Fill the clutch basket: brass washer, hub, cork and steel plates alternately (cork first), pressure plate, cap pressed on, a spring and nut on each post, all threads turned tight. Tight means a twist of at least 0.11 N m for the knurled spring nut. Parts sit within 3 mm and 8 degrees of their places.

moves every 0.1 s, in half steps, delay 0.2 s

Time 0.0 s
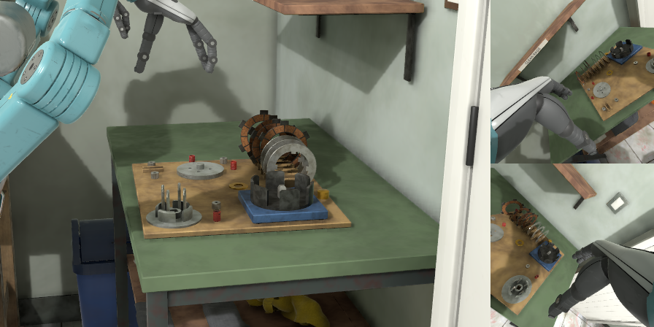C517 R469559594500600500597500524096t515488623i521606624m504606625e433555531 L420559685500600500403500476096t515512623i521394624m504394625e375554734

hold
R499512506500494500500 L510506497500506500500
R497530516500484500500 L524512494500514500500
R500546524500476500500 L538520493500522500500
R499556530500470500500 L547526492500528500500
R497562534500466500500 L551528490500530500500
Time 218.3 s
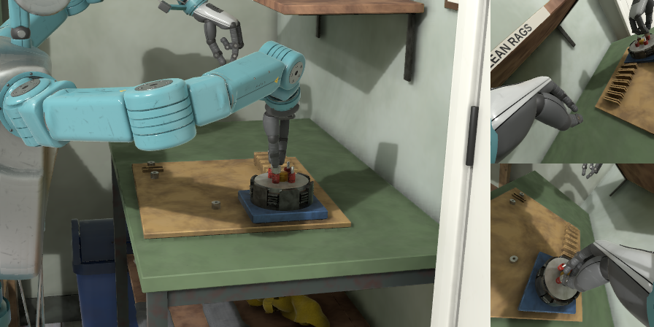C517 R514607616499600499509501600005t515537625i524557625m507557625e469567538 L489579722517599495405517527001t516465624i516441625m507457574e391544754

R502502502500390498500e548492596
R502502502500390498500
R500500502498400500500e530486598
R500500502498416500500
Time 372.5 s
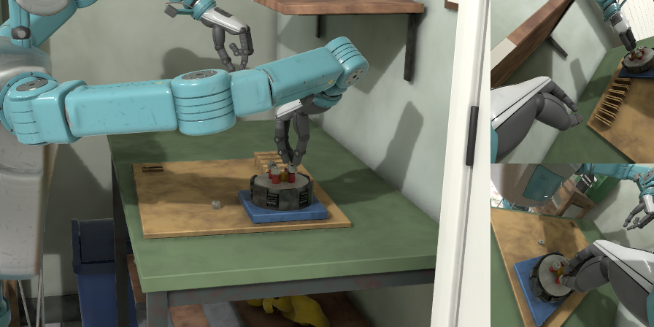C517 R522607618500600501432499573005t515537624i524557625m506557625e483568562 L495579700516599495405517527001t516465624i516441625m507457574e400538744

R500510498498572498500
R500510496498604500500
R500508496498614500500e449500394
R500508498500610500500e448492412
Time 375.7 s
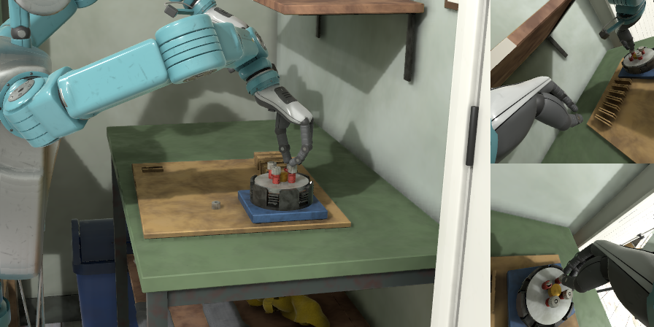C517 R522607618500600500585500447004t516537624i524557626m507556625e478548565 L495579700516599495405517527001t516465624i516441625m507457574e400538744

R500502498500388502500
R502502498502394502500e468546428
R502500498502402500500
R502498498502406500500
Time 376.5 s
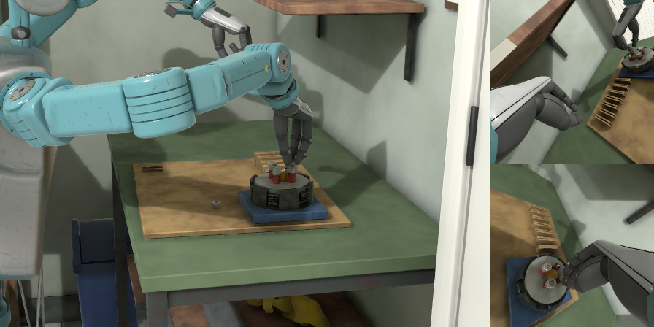C517 R522607617500600500557500582005t516537624i524557626m507556625e468563538 L494579700516599495405517527001t516465624i516441625m507457574e400538744

R502502500500396500500
R502502502500390500500
R500500502500388500500
R500500502500386500500
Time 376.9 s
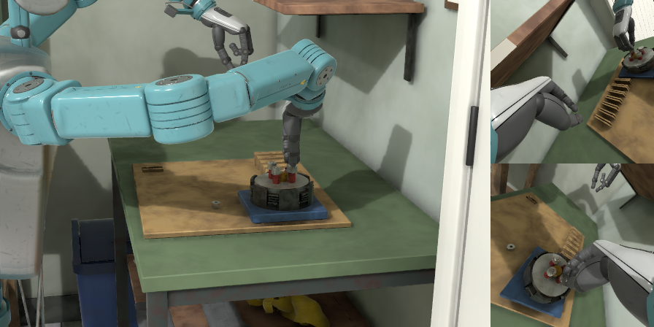C517 R522607617500600500497500600005t516537624i524557626m507556625e475567546 L494579700516599495405517527001t516465624i516441625m507457574e400538744

R500506502500412500500
R500516500500456498500
R500516498498514498500e494500480
R502514496496568500500e474500424
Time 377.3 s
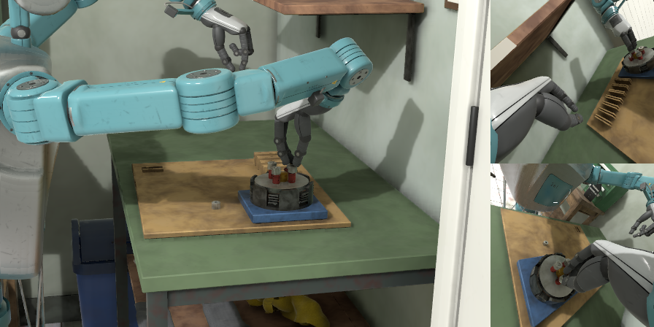C517 R522608618499600501426499568004t516537624i524557626m507556625e484569566 L495579700516599495405517527001t516465624i516441625m507457574e400538744

R501512494496602500500m499502502e459498395
R501512494498614500500m499503502
R500512496500612500500
R498512496500606502500
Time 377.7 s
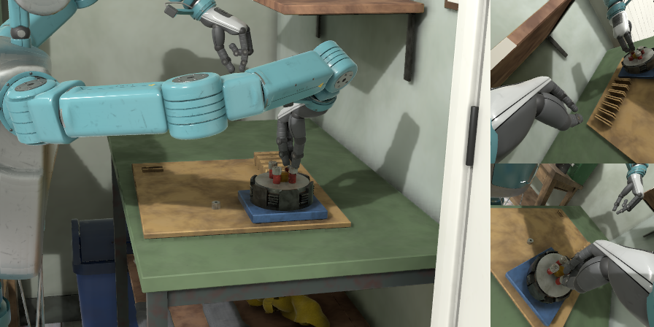C517 R522608618500600500469500595004t515536625i524557626m506555624e480568555 L494579700516599495405517527001t516465624i516441625m507457574e400538744

R498512496500600502500m501504503
R498512496500596502500e473490464
R496512498500596502500
R496514498500596502500
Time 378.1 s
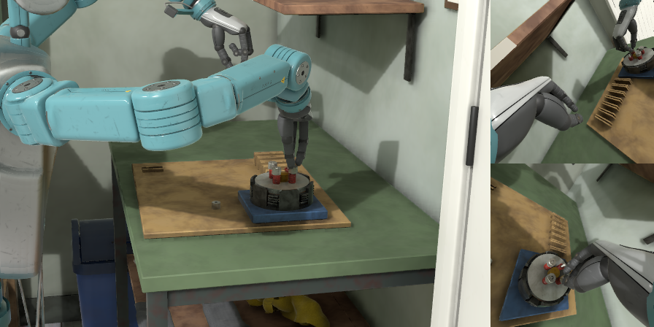C517 R522608618500600500543500590005t515537624i524557626m506556624e471568540 L494579700516599495405517527001t516465624i516441625m507457574e400538744

R496514498500598502500
R496514500498602502500
R496514502498608502500e533464559
R496514500500612500500e536460575
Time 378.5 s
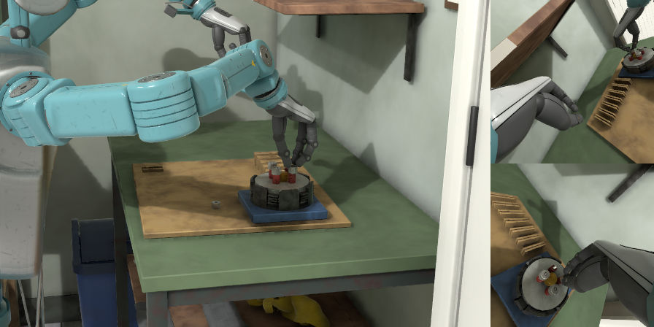C517 R522608617500600500588500548005t515537624i524557626m507557625e470565539 L494579700516599495405517527001t516465624i516441625m507457574e400538744

R496514500500614500500e538462591
R498514500500614502500e535466601
R498514502498614502500m500502503e528474600
R498514502498612500500e520478601
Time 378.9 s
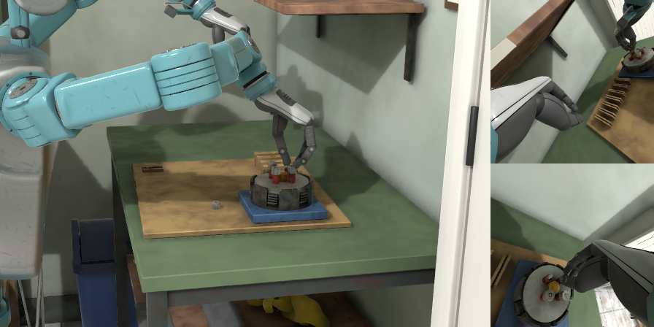C517 R522608618500600501592500460005t515537624i524557626m507557625e477557555 L494579700516599495405517527001t516465624i516441625m507457574e400538744

R498514502498612500500e512480599
R500514502500588500500e506488574
R500514502500544500500e503498536
Re501500510
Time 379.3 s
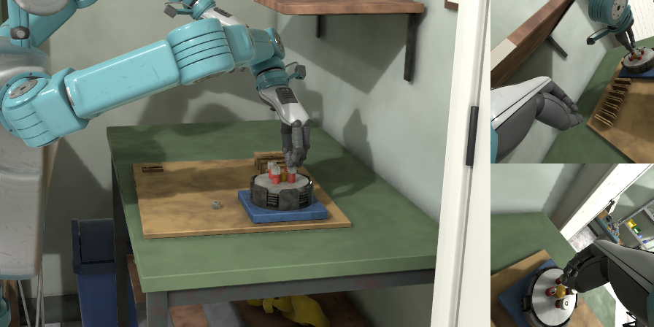C517 R522608618500600500534500406004t515537624i524557626m506556625e481551576 L494579700516599495405517527001t516465624i516441625m507457574e400538744

R500514500
Rm500505503
hold
R500508500m500506503
R500498500
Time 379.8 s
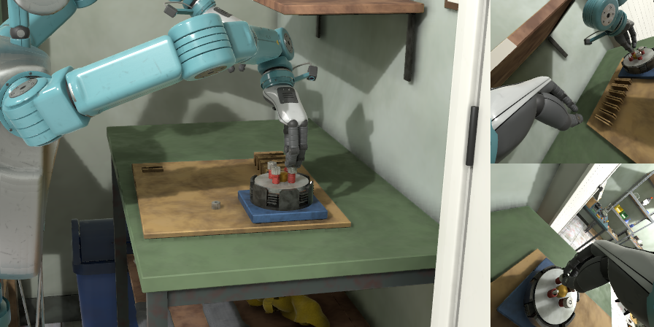C517 R522608618499600499523500403004t515537624i524557626m506555625e482550581 L494579700517599495405517527001t516465624i516441625m507457574e400538744

R502494500502476498500
R502496498502432498500
R500498496502400498500m500499499e481490417
R498498498502390500500m500497498
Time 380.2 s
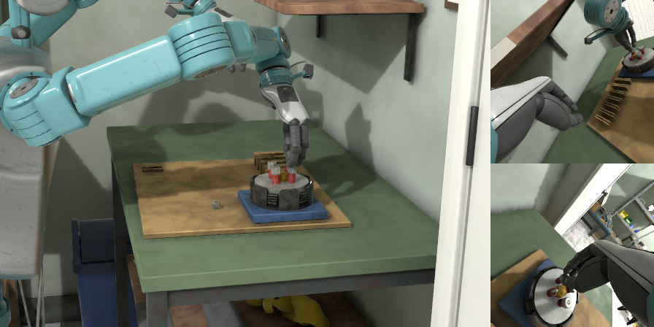C517 R522607618499600500537500407007t515537624i524557626m506560628e481549579 L495579700516599495405517527001t516465624i516441625m507457574e400538744

R498500500500388500500m500497498
R500500498500388500500m500498499e469526398
R500500498500388500500
R500500498502390500500
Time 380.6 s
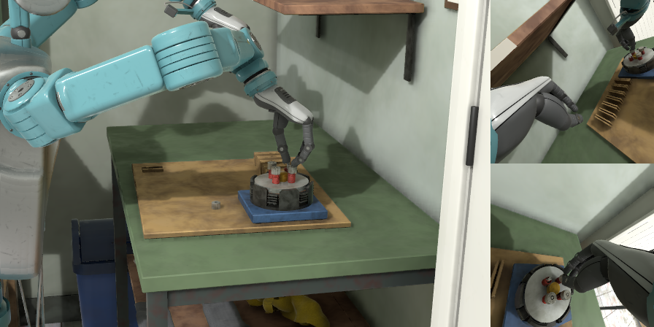C517 R522607618500600500593500463006t515537624i524557626m506558626e477550560 L494579700516599495405517527001t516465624i516441625m507457574e400538744

R502502498502392500500
R502502498500398500500e474534450
R502500498500402500500
R502498500500406502500
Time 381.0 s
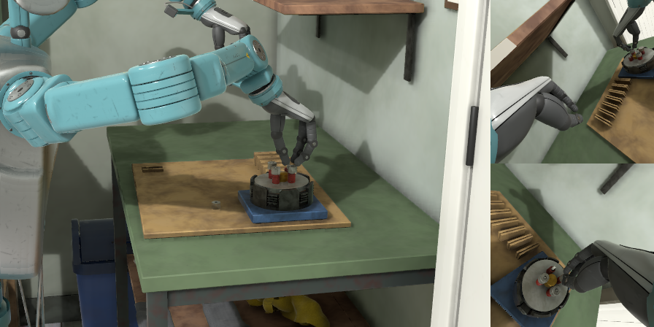C517 R522607617500600500590500543005t515537624i524557626m506557626e470559542 L495579700516599495405517527001t516465624i516441625m507457574e400538744

R504500498500406502500
R504502500500404500500e526530522 Le500500500
R502502500502400500500
R500502500500394500500
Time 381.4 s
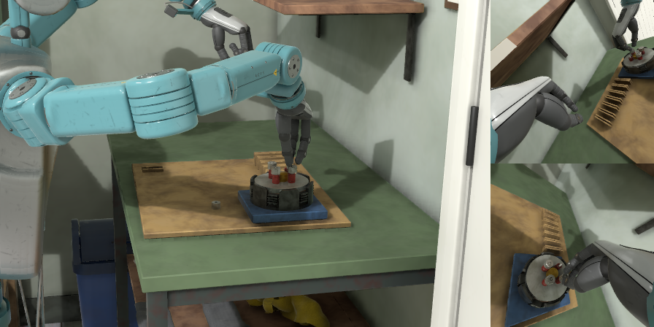C517 R522607617500600499541501591005t515537624i524557626m506557626e469563539 L494579700516599495405517527001t516465624i516441625m507457574e400538744

R500500502500390500500
R500500502500388500500
R502502502500388500500e544496613
R500506502500416500500
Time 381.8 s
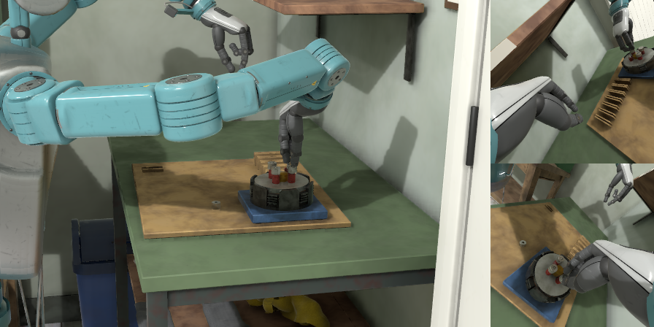C517 R522607617500600500465500594005t515537624i524557626m506557626e478568551 L494579700516599495405517527001t516465624i516441625m507457574e400538744

R498514500498462500500
R500516498498518498500
R500510498498572498500
R500508496498604500500e457502391
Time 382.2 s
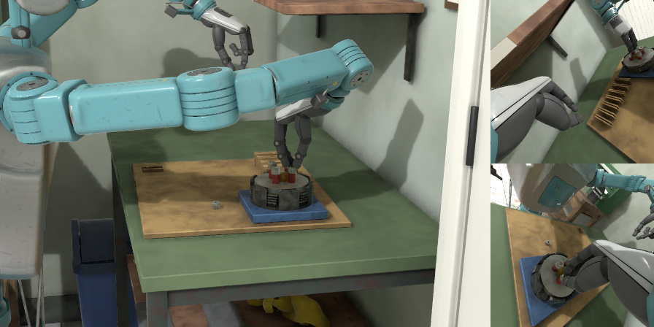C517 R522608618500600500427499568005t515537624i524557626m506557626e485568568 L494579700516599495405517527001t516465624i516441625m507457574e400538744

R500508496498614500500e449494396
R498508498500610500500m500499499e451496414
R498508498502604500500i500500499e454500430
R498508498502600500500e461498447
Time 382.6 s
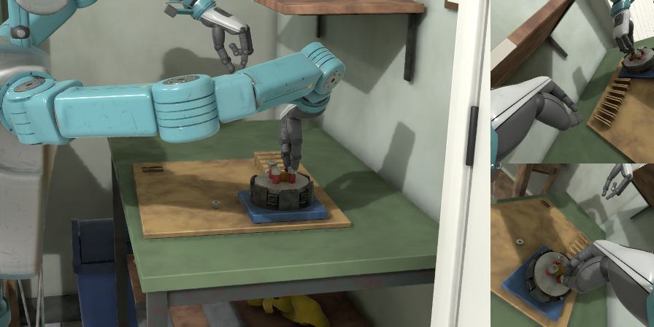C517 R522609617500600499491501600005t514537624i524557626m506558626e477568549 L494579700516599495405517527001t516465624i516441625m507457574e400538744

R498508500502598500500t502499500m500498499e475494468
R498508500502596500500e485490485
R498508500502596500500e498486502
R498508500500598500500m500497500e512480521
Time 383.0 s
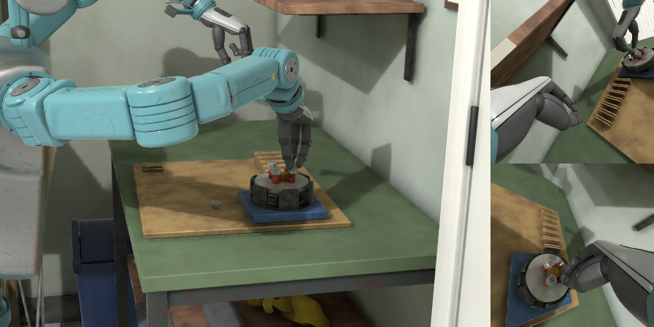C517 R522609617500600499560500580006t514537624i524557625m506558625e469566538 L494579700516599495405517527001t516465624i516441625m507457574e400538744

R498508500500602500500t502499501e524470542
R498508502500608500500
R496508502500612500500i499499500
R498508502500614500500e538462595
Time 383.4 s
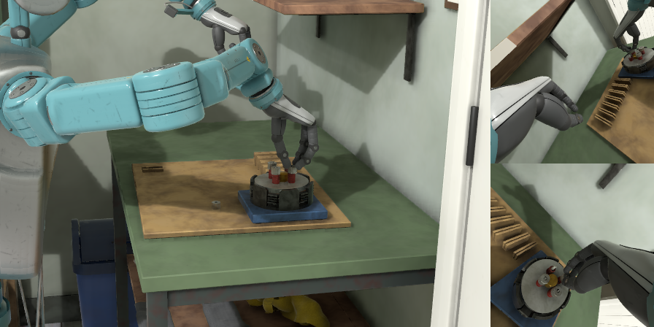C517 R522609617500600500598500519006t515537624i524558625m506557626e471562542 L494579700516599495405517527001t516465624i516441625m507457574e400538744

R498508502500614500500i499498500e533462604
R498508502498614498500i500498500e529476604
R500508502498612500500m500497498e520480601
R500508502498612500500i500498500e512482597
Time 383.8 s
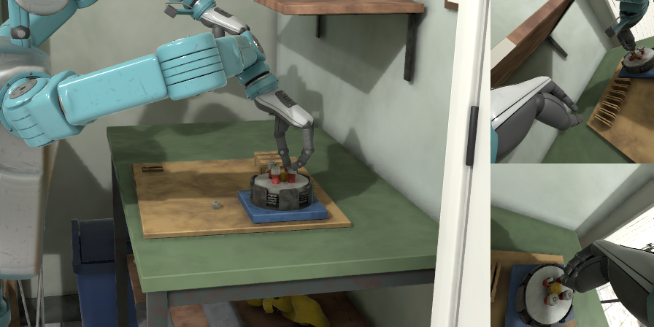C517 R522609618499600501586501448006t515537625i523558625m506557626e479554561 L494579700516599495405517527001t516465624i516441625m507457574e400538744

R500506502498584498500e506488574
R500506502498540498500
Rt501500500
hold
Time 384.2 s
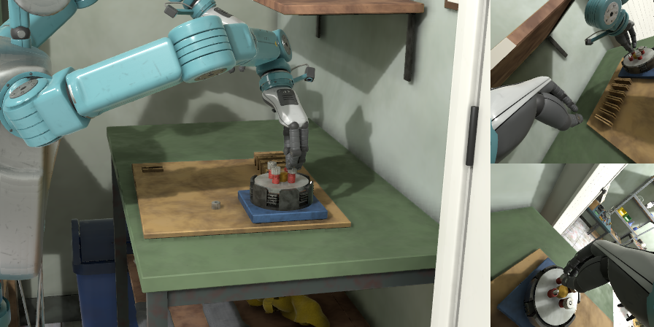C517 R522609618500600500525500403006t515536625i524557626m507557625e482550579 L494579700516599495405517527001t516465624i516441625m507457574e400538744

hold
R500502502
R500492502i499498499
R500488502502470500500
R500492500502426500500i500499499
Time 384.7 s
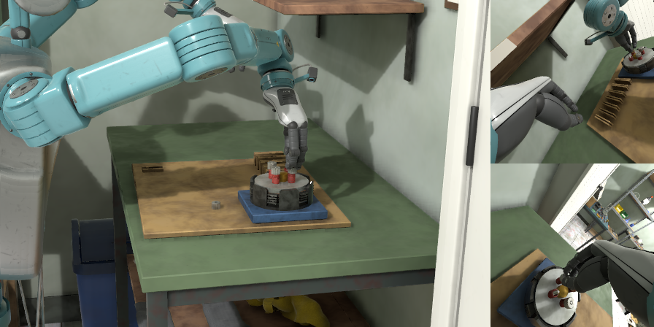C517 R522609618500600500523500403006t515537625i524557626m507557625e482550580 L494579700516599495405517527001t516465624i516441625m507457574e400538744

R500498496500398500500t499500500i501501500m500501501e481490419
R500500498500390498500
R500500500502388500500m500502501
R500502498502388500500e469530398
